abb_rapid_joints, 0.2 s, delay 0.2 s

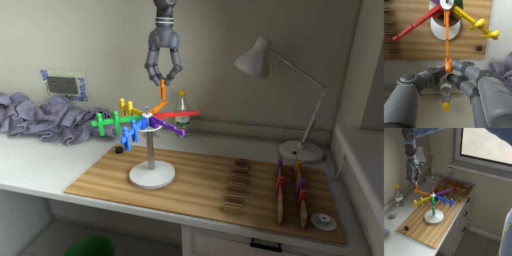R joints 107 36 -118 89 -72 18 56, 839 -271 317, -6 5 -100, 8 100 5, 4, tips 0 -14 177, 15 16 178, -15 8 177. Torso joints 850. Base. Camera -56 -614 558, 88 24 -41, 25 -97 -1
MoveAbsJ [106.6,36.3,-118.0,88.9,-72.3,18.0,55.8], vmax, fine, tool0;
g_MoveTo 3.6;
Set_thumb [0.0,-14.1,176.5];
Set_index [15.2,15.6,178.1];
Set_middle [-15.2,8.3,176.6];
Set_torso [850.3];
Set_base [0.0,0.0,0.0];

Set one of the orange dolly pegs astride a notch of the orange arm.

MoveAbsJ [106.5,36.0,-118.2,89.0,-72.3,17.0,56.2], vmax, fine, tool0;
g_MoveTo 0.0;
Set_thumb [0.0,-7.1,173.5];
Set_index [15.2,8.1,175.6];
Set_middle [-15.2,6.3,176.1];
